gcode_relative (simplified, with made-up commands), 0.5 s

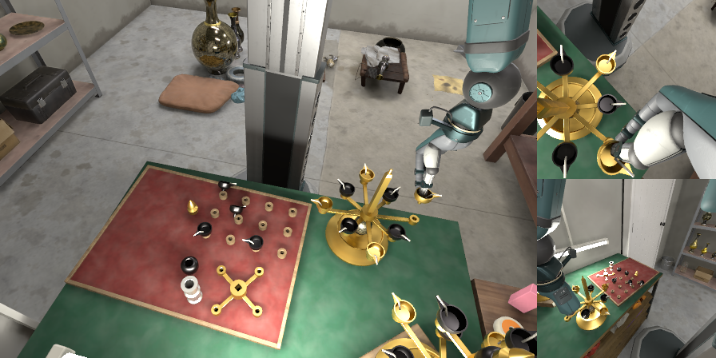R 357 443 202, 59 11 -80, -79 -16 -60, 0, tips 15 39 124, 16 54 126, 6 44 69. Base. Camera 844 251 700, -61 -19 -77, -33 94 3

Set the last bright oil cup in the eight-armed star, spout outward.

G91 G1 X-2.7 Y9.9 Z-44.5 A0.0 B0.0 C2.7 S0.0
